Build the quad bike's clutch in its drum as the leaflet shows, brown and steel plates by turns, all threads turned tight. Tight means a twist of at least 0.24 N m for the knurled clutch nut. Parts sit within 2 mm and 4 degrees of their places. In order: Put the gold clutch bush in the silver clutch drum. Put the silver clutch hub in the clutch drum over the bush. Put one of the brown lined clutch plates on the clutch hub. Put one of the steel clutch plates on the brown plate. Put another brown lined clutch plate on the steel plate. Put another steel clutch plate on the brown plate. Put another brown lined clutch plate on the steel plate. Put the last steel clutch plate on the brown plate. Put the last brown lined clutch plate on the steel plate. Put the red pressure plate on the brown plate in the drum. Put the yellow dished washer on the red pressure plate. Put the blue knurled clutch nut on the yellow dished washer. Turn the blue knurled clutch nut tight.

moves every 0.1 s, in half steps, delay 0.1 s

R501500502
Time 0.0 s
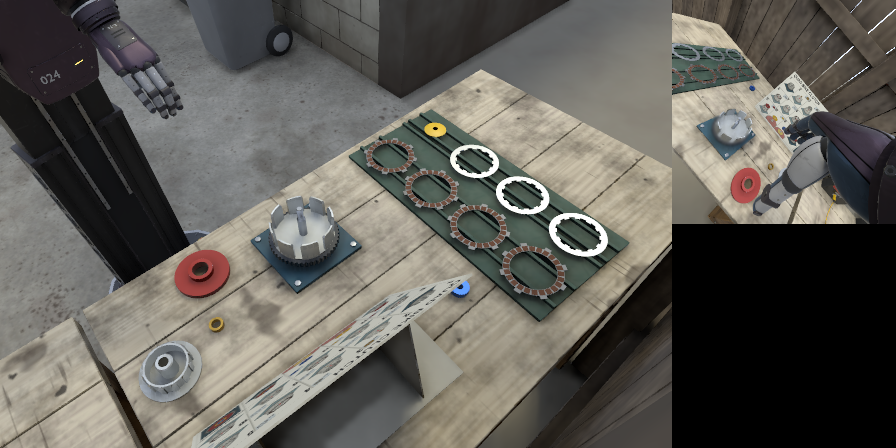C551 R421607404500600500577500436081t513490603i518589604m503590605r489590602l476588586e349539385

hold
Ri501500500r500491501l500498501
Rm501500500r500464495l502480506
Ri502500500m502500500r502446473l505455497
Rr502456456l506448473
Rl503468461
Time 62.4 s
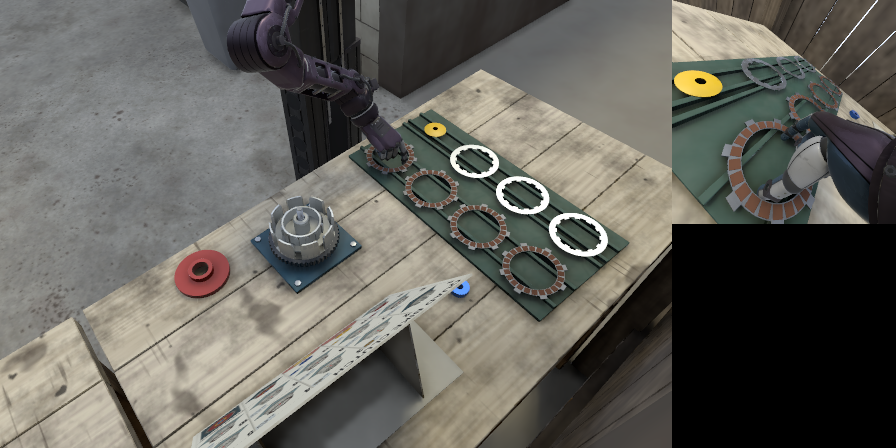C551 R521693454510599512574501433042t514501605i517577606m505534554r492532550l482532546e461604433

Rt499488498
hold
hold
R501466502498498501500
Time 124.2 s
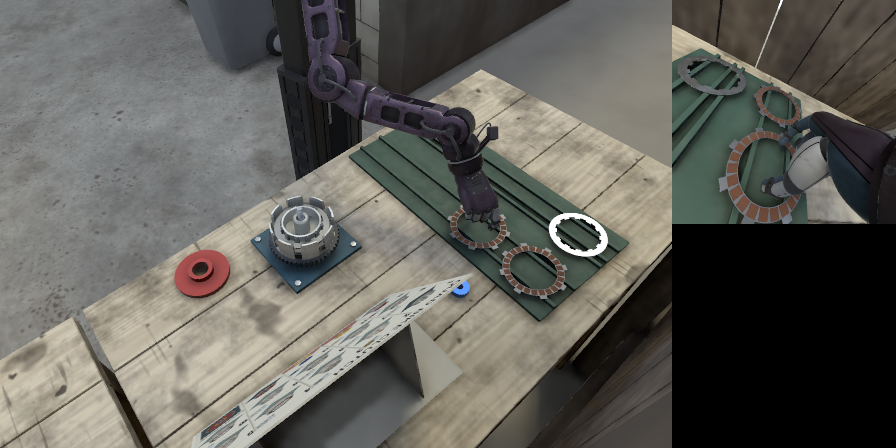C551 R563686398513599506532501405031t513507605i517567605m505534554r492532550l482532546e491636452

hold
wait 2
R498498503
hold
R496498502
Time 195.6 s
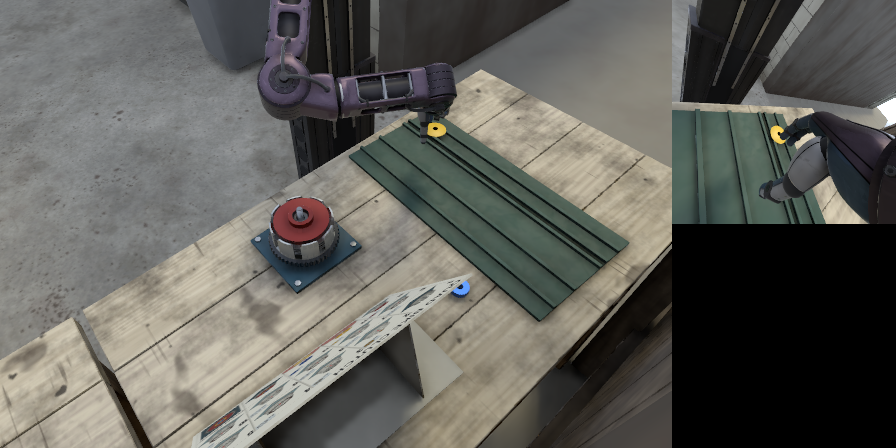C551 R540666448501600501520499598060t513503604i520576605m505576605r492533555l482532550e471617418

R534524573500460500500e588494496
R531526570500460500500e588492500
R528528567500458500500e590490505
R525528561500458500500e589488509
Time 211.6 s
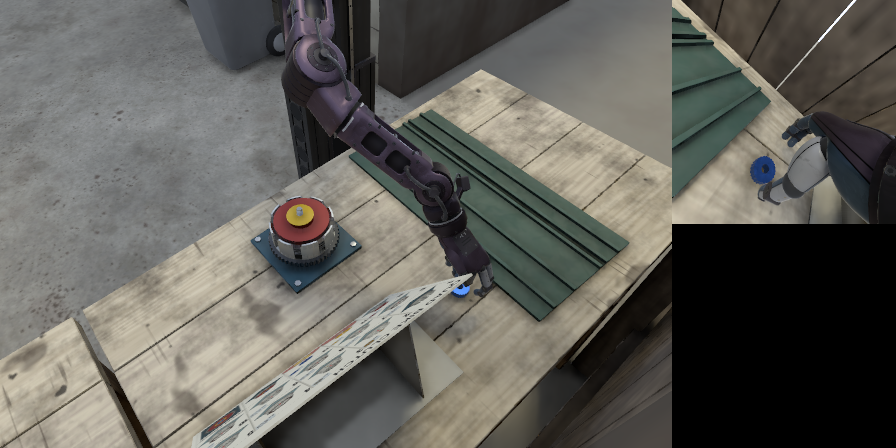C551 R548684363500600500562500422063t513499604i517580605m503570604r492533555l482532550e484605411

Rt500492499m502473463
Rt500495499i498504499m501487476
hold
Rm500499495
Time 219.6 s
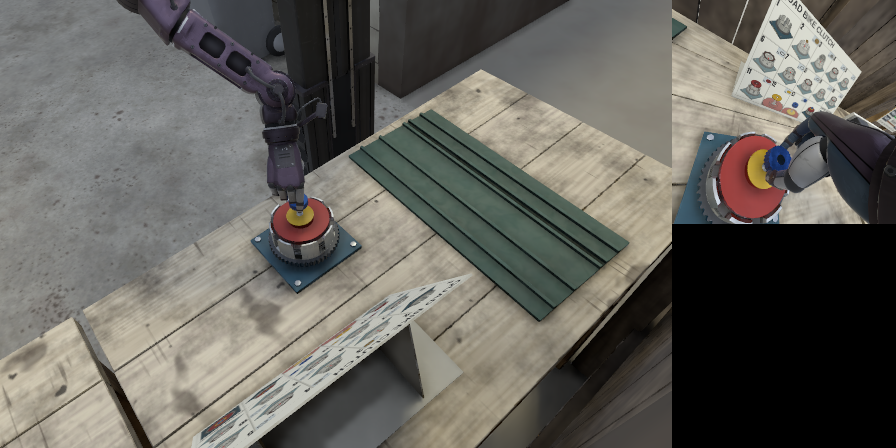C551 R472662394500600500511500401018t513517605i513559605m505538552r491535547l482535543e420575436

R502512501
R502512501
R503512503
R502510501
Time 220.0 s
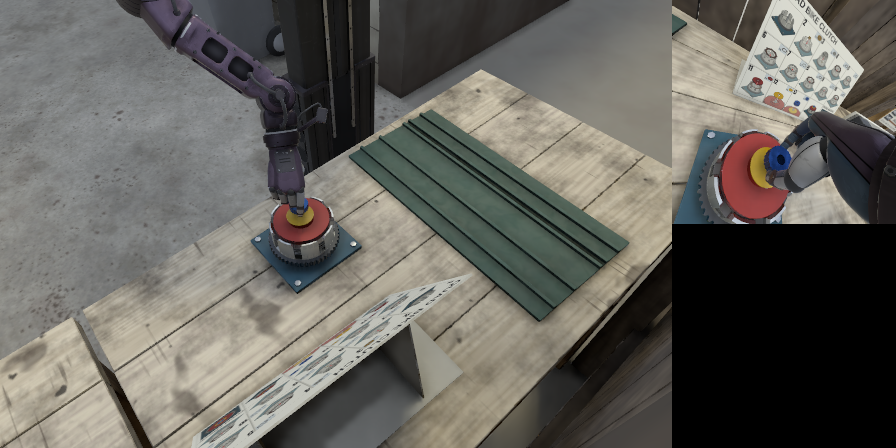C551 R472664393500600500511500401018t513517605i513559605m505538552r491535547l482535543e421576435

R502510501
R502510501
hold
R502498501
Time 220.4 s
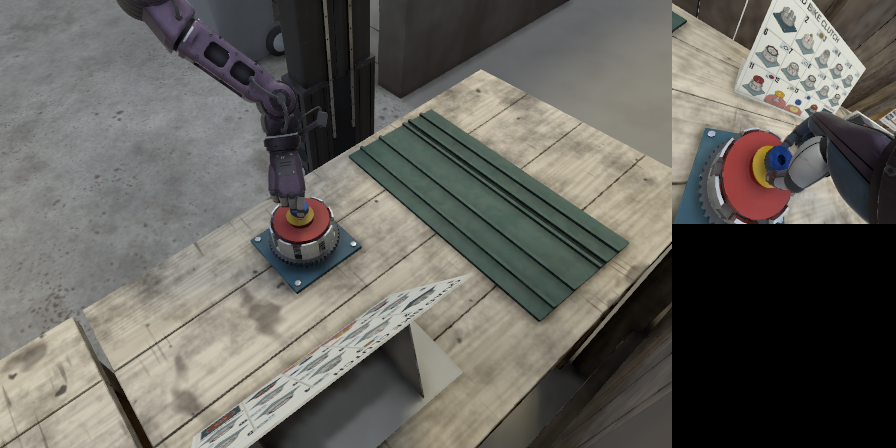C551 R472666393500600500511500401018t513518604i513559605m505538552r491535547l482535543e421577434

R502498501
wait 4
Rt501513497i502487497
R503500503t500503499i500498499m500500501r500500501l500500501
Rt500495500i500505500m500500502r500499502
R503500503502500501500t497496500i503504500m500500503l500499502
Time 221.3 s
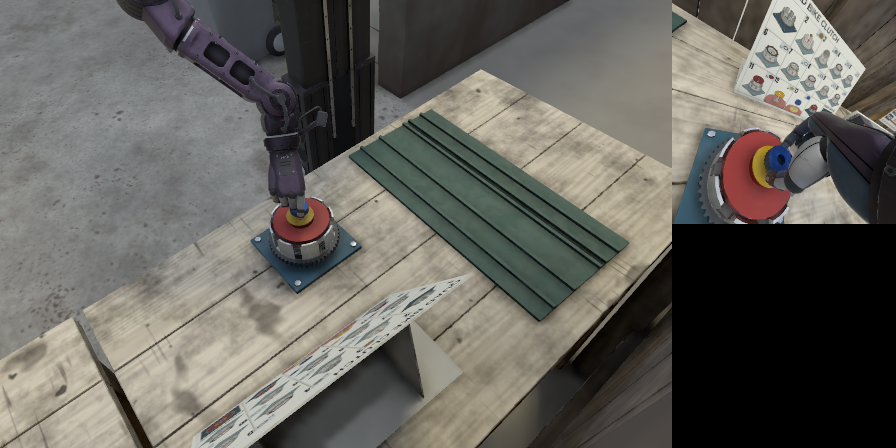C551 R472666393500600500511500401020t512517604i513560605m505538553r491535547l482535543e421577434

Rt491498500i509501500r500500502
Rt486503500i514496500m500500502r500500502l501499502
Rt485507500i514493500
Rt491508500i508492500
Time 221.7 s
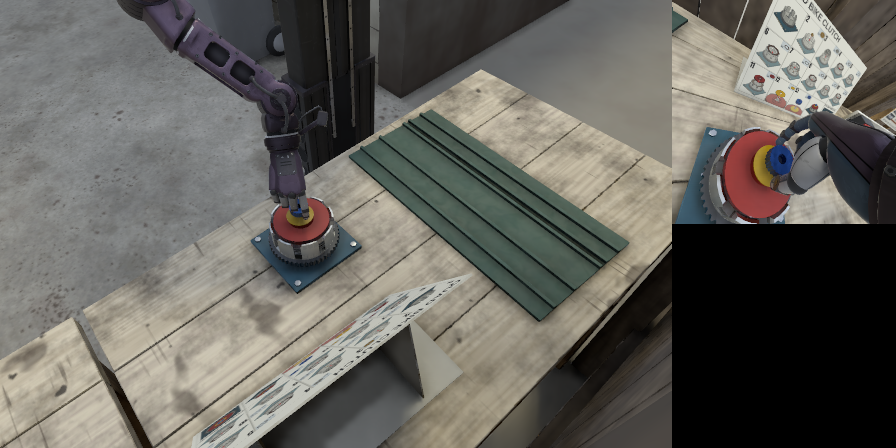C551 R472666394500600501511501401022t502515604i524561605m505538556r491535550l482534545e421577434

Rt501511500i500490499m500500501r500500501
Rt508514499i493487497l500500501
Rt510514499i492487496
Rt511509500i493490497m500500501
Rt512508500
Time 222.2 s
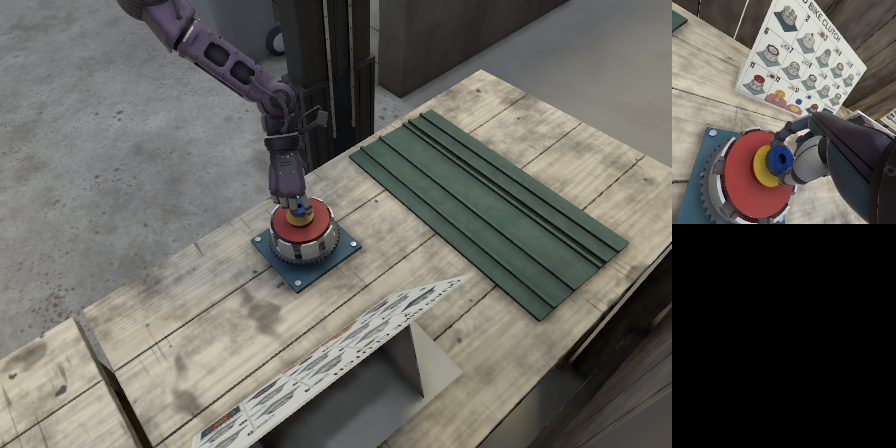C551 R472666394500600501511501401009t498524604i527553605m505538557r491534551l482533546e421577434

Rt512508499i493490497r500500501
Rt513509498i492490496
Rt514510497i492490496
Rt513512497i492489496
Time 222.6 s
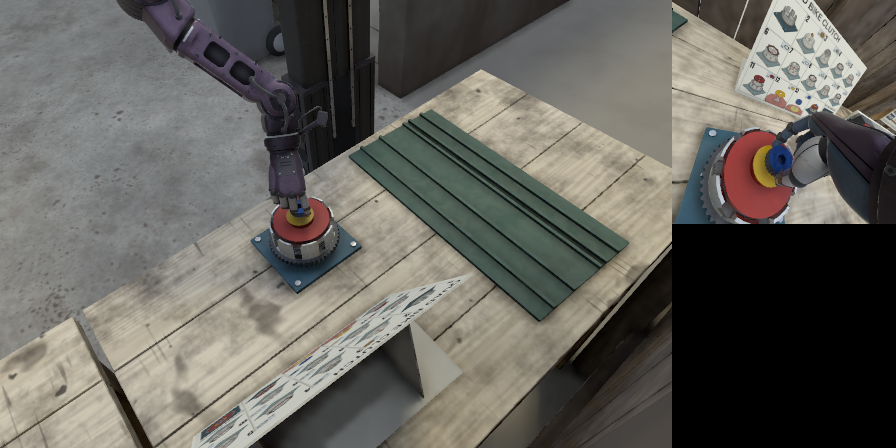C551 R472666394500600501511501401014t501520605i523556606m505538558r491534552l482533547e421577434

Rt513513497i494488496
Ri496487496
Ri498486497
Rt503498499i497501500
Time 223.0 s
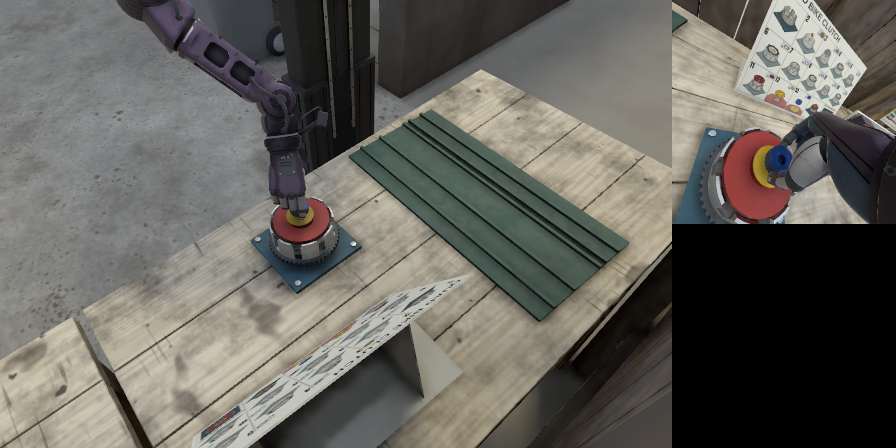C551 R472666393500600501511501401018t511518605i514559606m505538558r491534552l482533547e421577434

Rt502495499i498504500
Rt500495500i500503500
Rt494497500i506501500
Rt487501500i513498500
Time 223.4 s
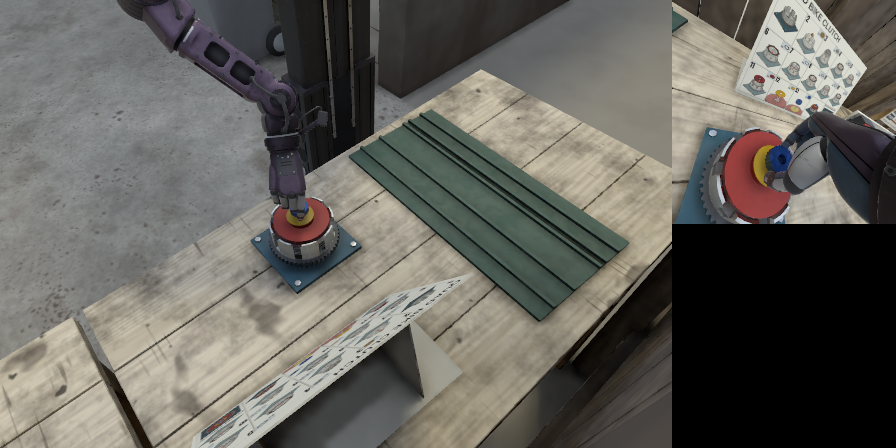C551 R472666394500600501511501401023t514514604i512563606m505538558r491534552l482533547e421577434

Rt483506500i516494500
Rt487508500i512493499
Rt496510500i504491499
Rt505513500i496488498
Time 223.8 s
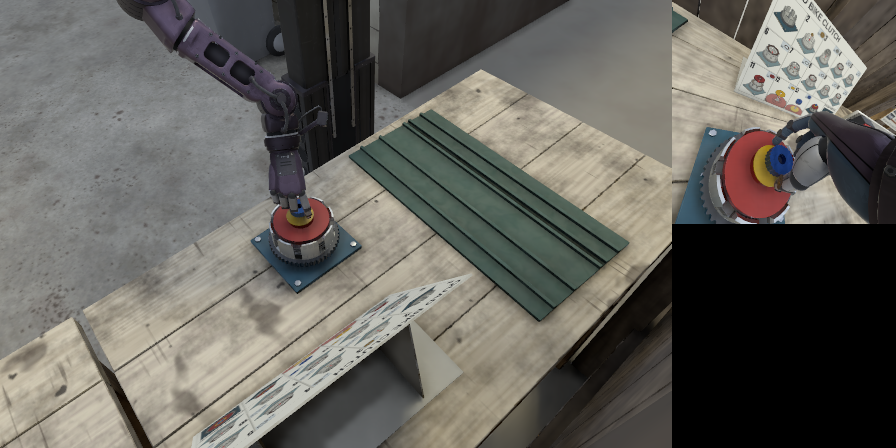C551 R472666394500600501511501401018t497517605i528558606m505538558r491534552l482533547e421577434

Rt510514499i493486497
Rt511510500i493489497
Rt511509499i493490497
Rt511509499i492490497
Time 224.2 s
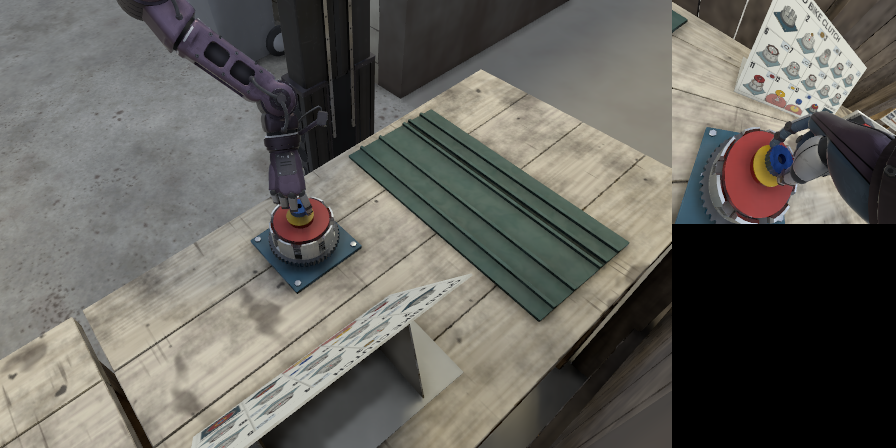C551 R472666394500600501511501401010t499523605i528553605m505538558r491534552l482533547e421577434

Rt512509498i492490496
Rt513510498i492490496
Rt514511497i493489496
Rt513513497i493488496
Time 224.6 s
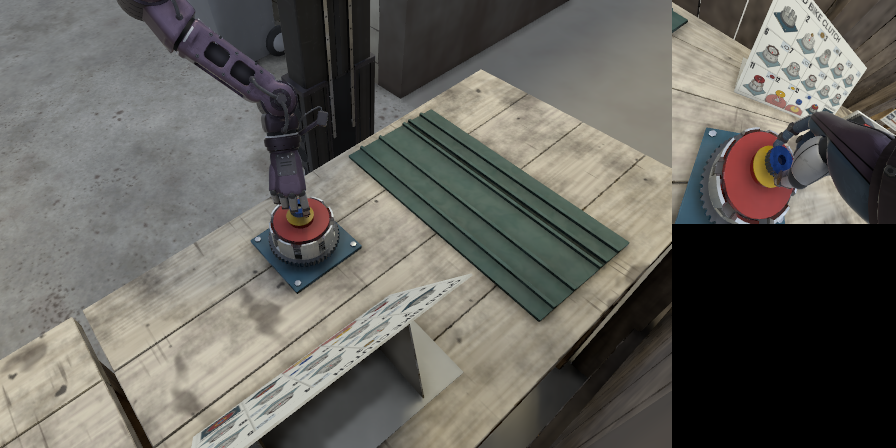C551 R472666393500600501511501401015t503520605i522557606m505538558r491534552l482533547e421577434

Rt511514496
Rt510514496i497486496
Rt504499500i497500500
Rt502496500i498503500
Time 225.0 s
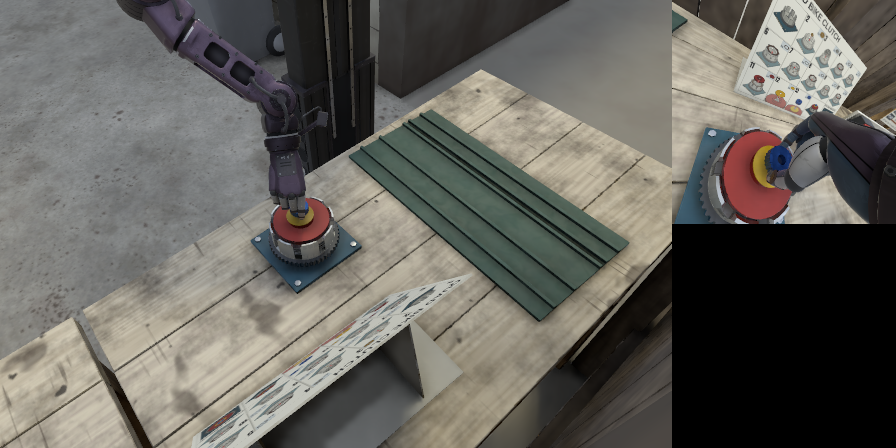C551 R472666393500600501511501401018t512518605i513559606m505538558r491534552l482533547e421577434

Rt501495500i499504500
Rt496496500i503502500
Rt489500500i510499500
Rt483505500i515495500
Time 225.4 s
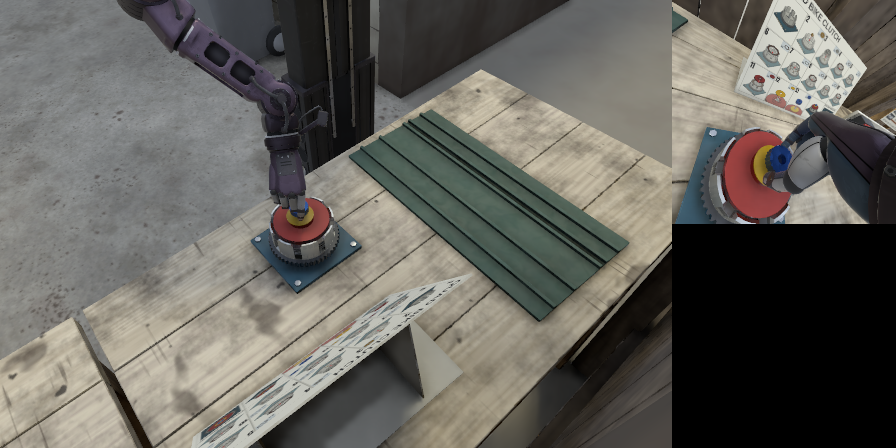C551 R472666394500600501511501401025t514513605i512563606m505538558r491534552l482533547e421577434

Rt484508500i515493500
Rt492509499i507492499
Rt502512499i499489498
Rt509514499i493487497
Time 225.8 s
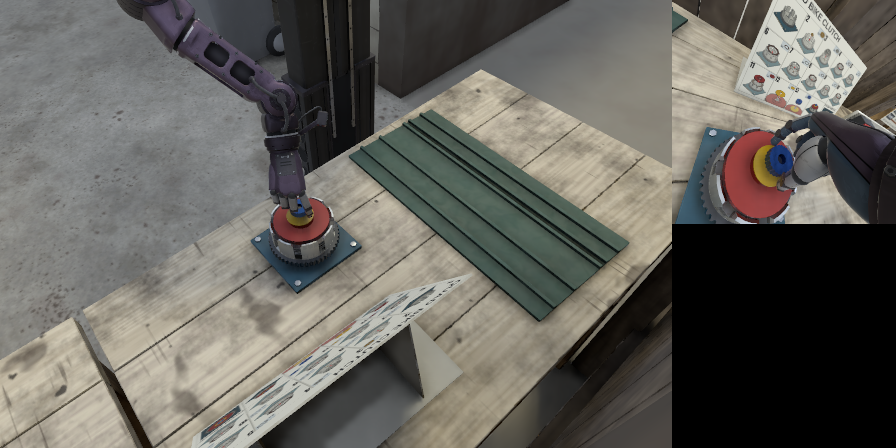C551 R472666394500600501511501401015t495519605i529557606m505538558r491534552l482533547e421577434

Rt512509500i493489497
hold
Rt512509500i494490497
Rt512509499i493490497
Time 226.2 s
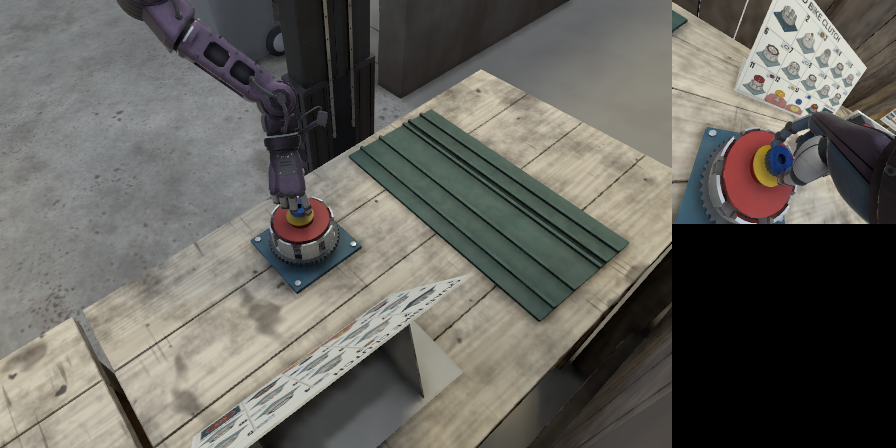C551 R472666394500600501511501401010t499523605i526554605m505538558r491534552l482533547e421577434

Rt513509498i492490496
Rt514510497i492490496
R502500501t513511497i492489496
Rt513513496i494488496
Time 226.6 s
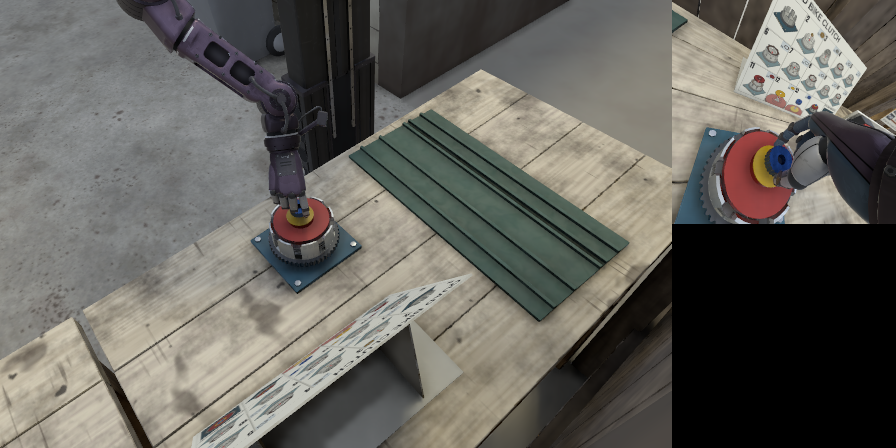C551 R472666393500600501511501401016t504519605i521557606m505538558r491534552l482533547e421577434

Ri496487497
Rt505500500i496500500
Rt503498500i497502500
Rt502495500i498504500
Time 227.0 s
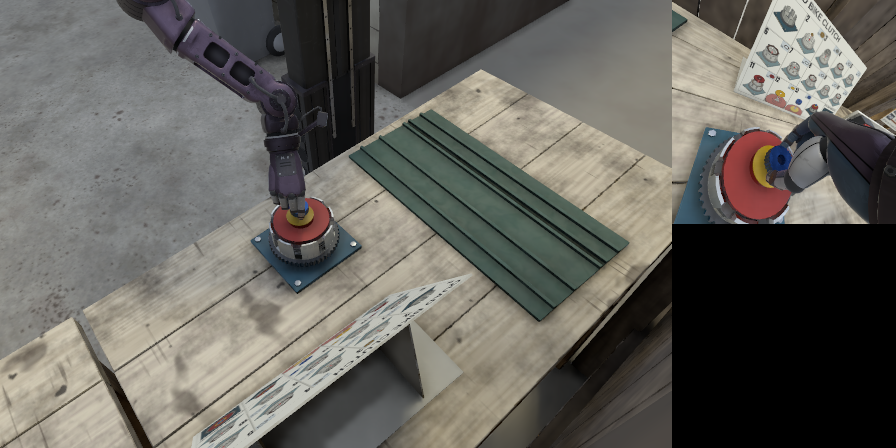C551 R472666393500600501511501401019t513517604i513560606m505538558r491534552l482533547e422577434

Rt499496500i501503500
Rt492498500i508501500
Rt485503500i514497500
Rt483507500i516493500
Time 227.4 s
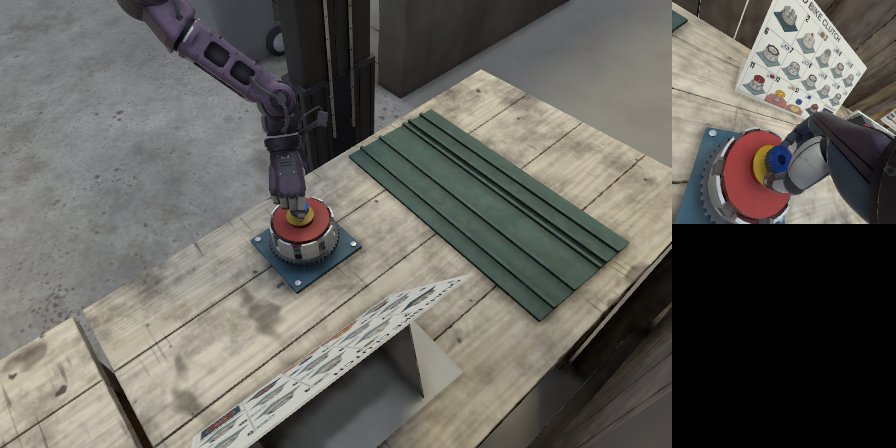C551 R472666394500600501511501401025t512513605i514564606m505538558r491534552l482533547e422577434

Rt489508500i511492499
Rt498510500i502490499
Rt507514499i495488497
Rt510514499i492487497
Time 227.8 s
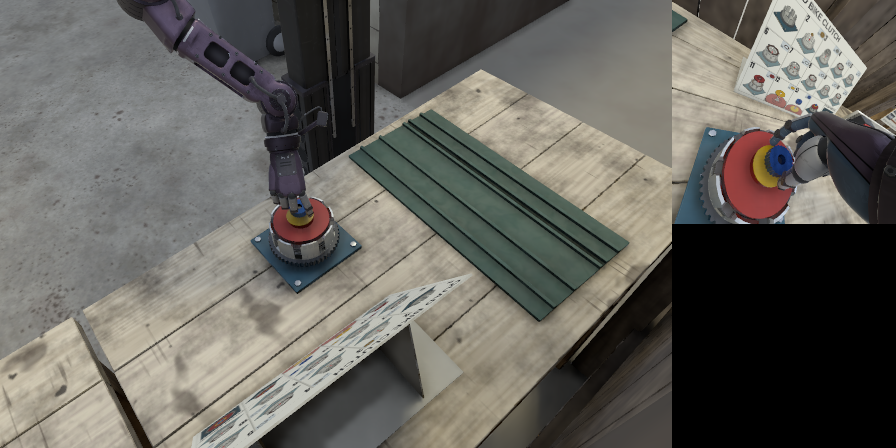C551 R472666393500600501511501401013t496521605i529555605m505538558r491534552l482533547e422577434

Rt511509499i493490497
Rt511509499
Rt512509499i493491497
Rt512510498i492491496
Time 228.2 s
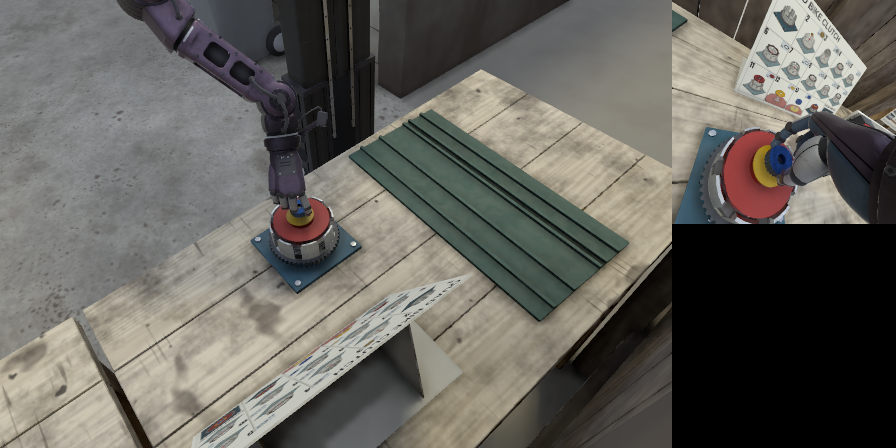C551 R472666393500600501511501401011t499522605i526554605m505538558r491534552l482533547e422577434

Rt513510498i492491496
Rt513512497i492489496
Rt513513497
Ri495487497
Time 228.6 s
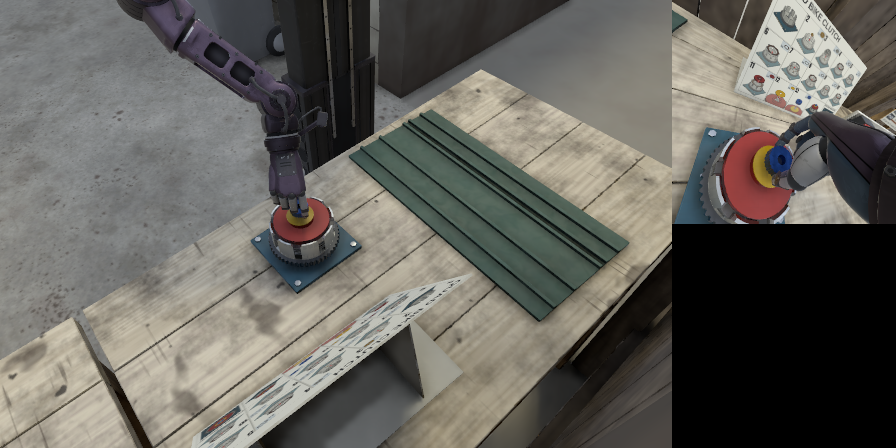C551 R472666393500600501511501401017t505518605i519558606m505538558r491534552l482533547e422577434

Rt510515496
Rt504499499i497501500
Rt502496500i499504500m500500501
Rt500495500
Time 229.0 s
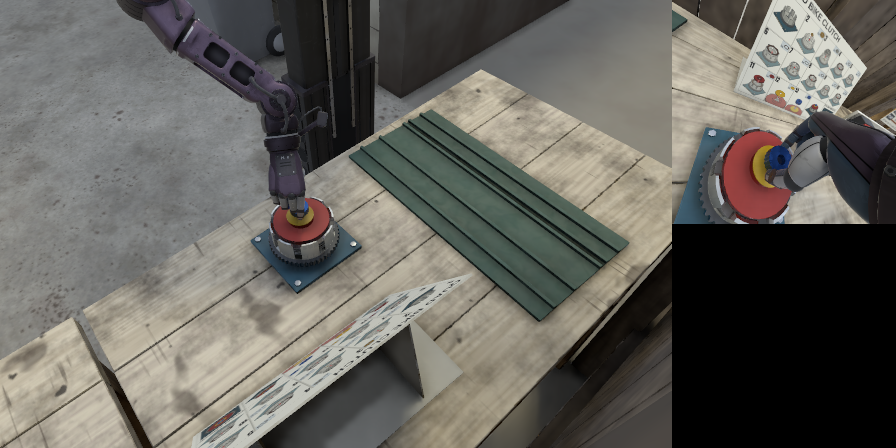C551 R472666393500600501511501401019t514517605i512560606m505538558r491534552l482533547e422577434

Rt495497500i505502500
Rt487501500i511499500
Rt483505500i516495500
Rt485507500i514493500
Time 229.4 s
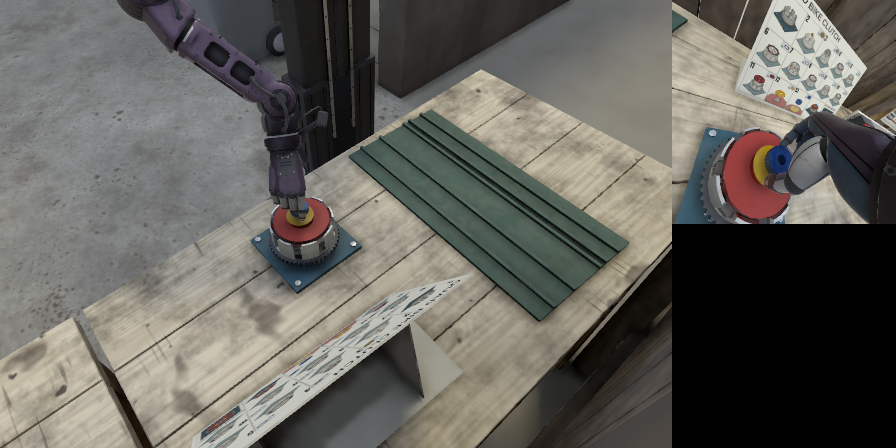C551 R472666394500600501511501401024t509513605i517563606m505538558r491534552l482533547e422577434

Rt494509500i506491499
Rt504513500i497488498
Rt510515499i492486496
Rt512510500
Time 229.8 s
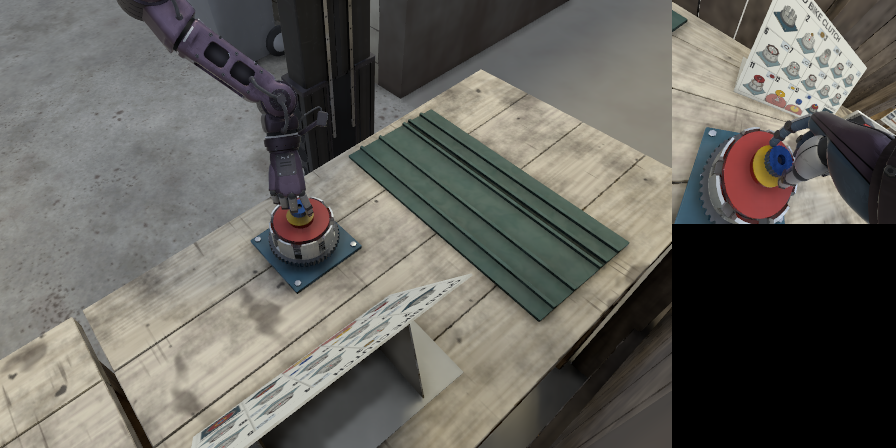C551 R472666394500600501511501401011t497522605i528553605m505538559r491534552l482533547e422577434

Ri493490497
Rt512509499
Rt512510498i492490496
Rt513510497i492490496
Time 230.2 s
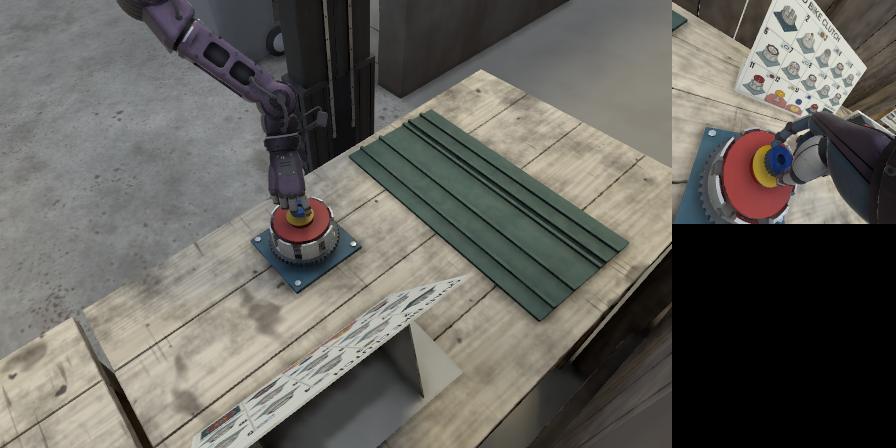C551 R472666393500600501511501401012t500521605i526554606m505538559r491534552l482533547e421577434

Rt513511497i492490496
Rt513513497i493489496
Rt512514497i494488497
hold
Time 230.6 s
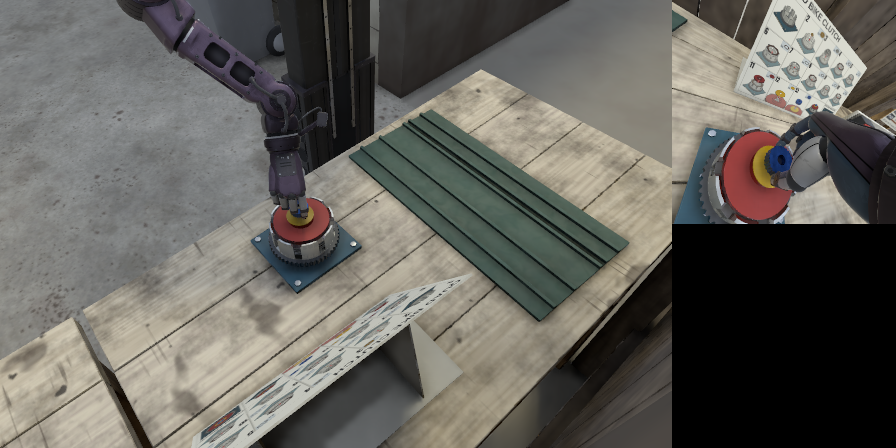C551 R472666393500600501511501401018t507518605i518558606m505538559r491534552l482533547e422577434

Rt505500499i497500500
Rt503497500i499502500
Rt502495500i499504500
Rt498497500i502503500
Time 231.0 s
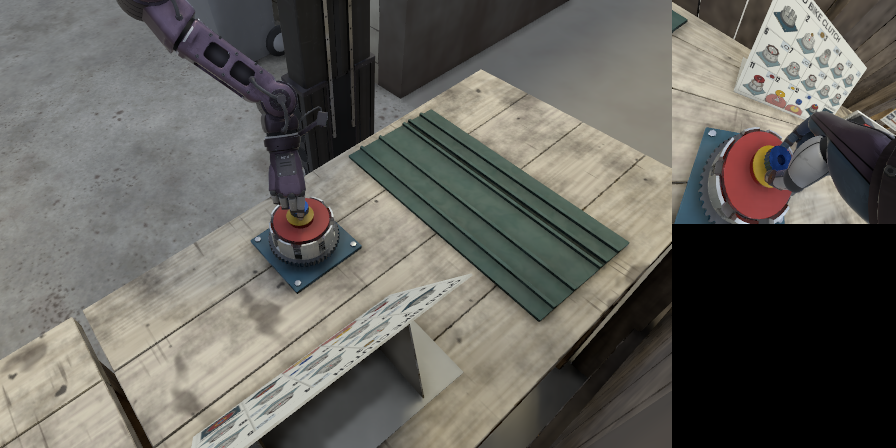C551 R472666393500600501511501401021t514516605i512561606m505538559r491534552l482533547e422577434

Rt490499500i508500500
Rt484504500i515496500
R502500501t483507499i516493499
Rt490508499i509492499
